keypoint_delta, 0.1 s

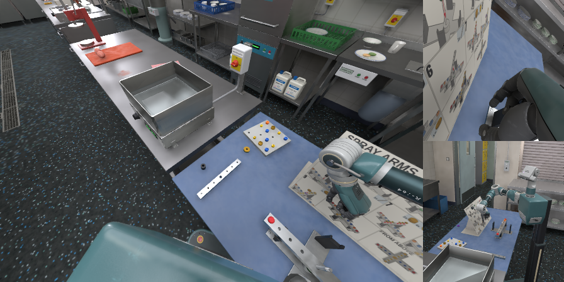R 424 516 108, 3 100 -7, 61 -7 -79, 16, tips 15 25 125, 15 69 126, 6 43 73, -10 41 66, -22 39 60. Base. Head 18 54. Camera 648, 0 81 59, 100 0 0

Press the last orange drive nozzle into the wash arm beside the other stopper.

R499500500503499497498500504t500500500i500499500m500500500r500500500l500500500 B497491551
